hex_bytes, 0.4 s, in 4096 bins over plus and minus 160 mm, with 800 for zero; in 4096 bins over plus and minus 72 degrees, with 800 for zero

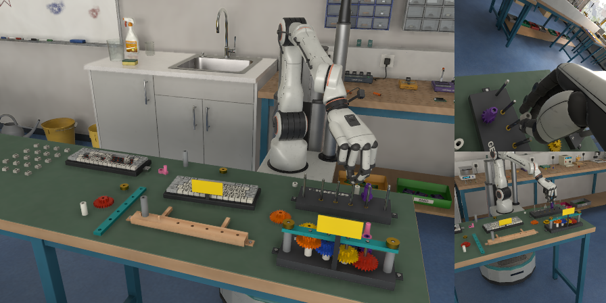R 365 541 1017, 1 100 -3, 37 -4 -93, 6, tips 21 50 177, 34 78 178, 9 76 178, -14 60 79, -31 59 73. Base. Camera 1513, 0 41 91, 100 0 0

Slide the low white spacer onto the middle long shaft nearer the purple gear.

80C7FD8637F87F580EFFF800800800800800800800800800800800800800800800800800800
